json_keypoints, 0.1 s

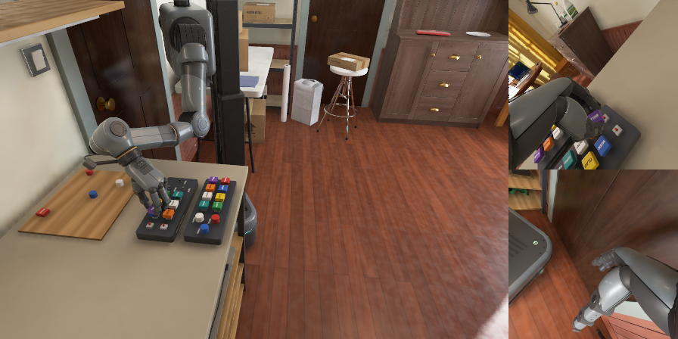R 28 -368 569, -25 1 -97, 97 0 -25, 96, tips 17 -13 122, 29 106 123, 6 107 125, -18 107 121. L 304 661 901, -1 3 -100, 66 -75 -3, 22, tips 17 -27 123, 25 -66 125, 6 -66 124, -13 -42 57. Base. Camera 271 1337 1468, -30 -76 -58, -93 36 1
{"right": {"points": [57.8, -368.8, 684.8, -28.1, -368.1, 583.0, 84.3, -367.9, 554.2], "thumb": [16.8, -12.7, 121.9], "index": [29.1, 106.0, 123.5], "middle": [5.6, 107.0, 124.6], "ring": [-18.0, 106.8, 121.1]}, "left": {"points": [304.5, 657.0, 1021.0, 317.4, 645.1, 900.4, 289.6, 677.0, 901.7], "thumb": [16.7, -27.4, 123.4], "index": [25.3, -66.5, 125.1], "middle": [5.6, -66.0, 124.4], "ring": [-13.5, -42.2, 57.1]}, "base": [0.0, 0.0, 0.000]}

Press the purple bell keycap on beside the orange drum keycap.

{"right": {"points": [57.8, -368.8, 684.6, -28.1, -368.1, 582.7, 84.3, -367.8, 554.0]}, "left": {"points": [295.0, 671.5, 1007.7, 304.2, 666.4, 887.3, 281.0, 682.0, 888.1], "thumb": [18.0, -39.3, 120.4], "index": [24.4, -60.1, 123.6], "middle": [5.6, -60.4, 122.6], "ring": [-13.3, -41.9, 57.2]}}
